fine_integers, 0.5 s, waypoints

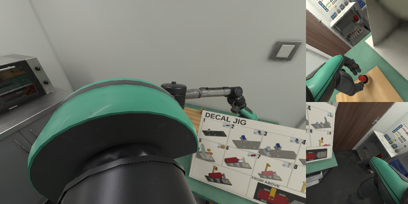R 424 -75 236, 0 0 -100, 100 0 0, 96, tips 15 -12 123, 21 106 124, 4 106 125, -13 107 122, -28 104 102. L 583 402 82, 0 1 -100, -74 67 0, 26, tips 15 -26 124, 24 -67 126, 7 -66 126, -10 -40 66, -21 -39 59. Base. Head 76 34. Camera 42 86 586, 17 80 -57, 97 -24 -4
42410,-7470,23615,-22214,-22209,5,9600,1499,-1205,12306,2110,10565,12424,397,10633,12532,-1253,10669,12163,-2813,10437,10222,58298,40168,8182,-12739,28679,71,2576,1542,-2551,12421,2362,-6663,12558,656,-6592,12559,-1007,-4042,6581,-2137,-3890,5942,0,0,0,13254,6008

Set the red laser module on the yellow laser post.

42414,-7476,23613,-22213,-22209,2,9600,1492,-1200,12307,2112,10562,12425,393,10631,12533,-1256,10666,12164,-2815,10434,10224,58285,40116,6351,-12841,28652,59,0,1501,-3284,12429,2368,-5480,12569,657,-5395,12570,-1013,-4020,6509,-2090,-3894,5901,9,-7,0,13245,6008
